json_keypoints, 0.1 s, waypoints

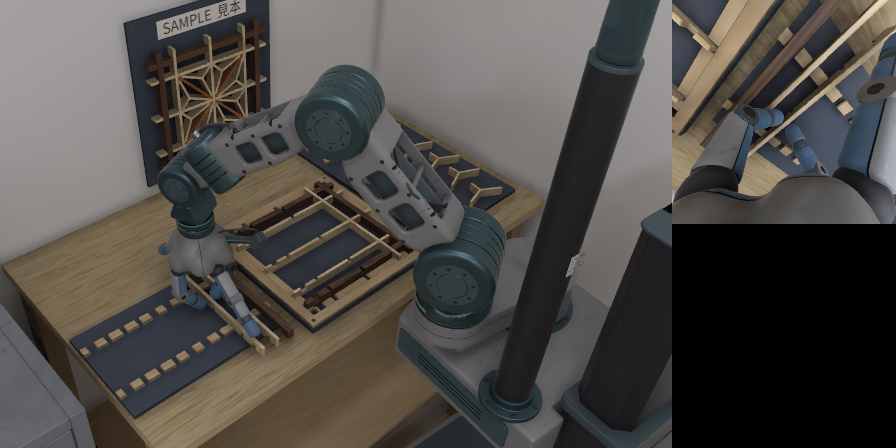R 423 379 830, 1 -5 -100, -10 99 -6, 11, tips 0 -14 157, 129 0 133, 0 15 158, -129 0 133. Base. Camera -408 785 1759, 59 -49 -64, -60 -80 5
{"arm": {"points": [422.7, 386.0, 950.0, 424.9, 364.2, 831.1, 421.7, 394.5, 829.4], "thumb": [0.0, -14.1, 157.5], "index": [128.9, 0.0, 133.2], "middle": [0.0, 15.4, 158.1], "ring": [-128.9, 0.0, 133.2]}, "base": [0.0, 0.0, 0.000]}

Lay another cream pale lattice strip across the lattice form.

{"arm": {"points": [422.8, 385.4, 950.7, 425.0, 363.5, 831.7, 421.7, 394.2, 830.0], "thumb": [0.0, -14.7, 157.4], "index": [128.4, 0.0, 133.7], "middle": [0.0, 15.5, 158.0], "ring": [-128.4, 0.0, 133.7]}, "base": [0.1, 0.0, 0.000]}
